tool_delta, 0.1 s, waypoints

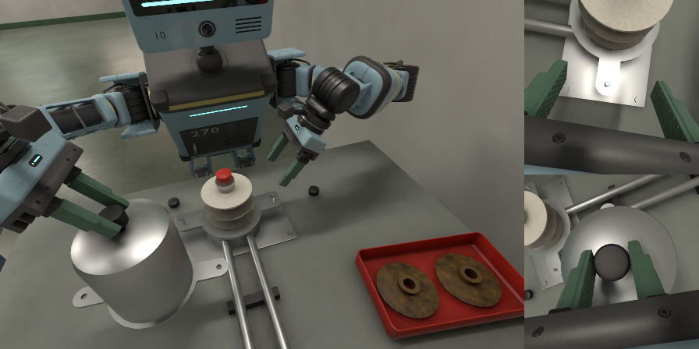R -215 266 233, 56 82 8, 13 0 -99, 33. L 19 395 477, -56 82 -14, -24 0 97, 84. Base. Camera 571, -3 65 76, 100 5 0

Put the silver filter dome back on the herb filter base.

R537473489499500500467 L479502500503500496500 B500500500
